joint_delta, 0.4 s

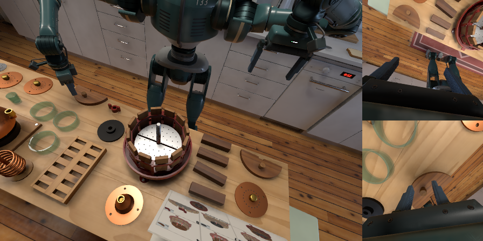R joints 101 93 -122 117 -101 72 -105, 316 -436 77, -1 -2 -100, -75 -66 1, 44. L joints 138 75 -107 123 -63 108 -129, 316 315 359, 0 0 -100, 0 -100 0, 110. Torso joints 421. Base. Camera 796 91 653, -60 -2 -80, -18 98 11

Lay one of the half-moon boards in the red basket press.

R496504501518493501517500 B500500500
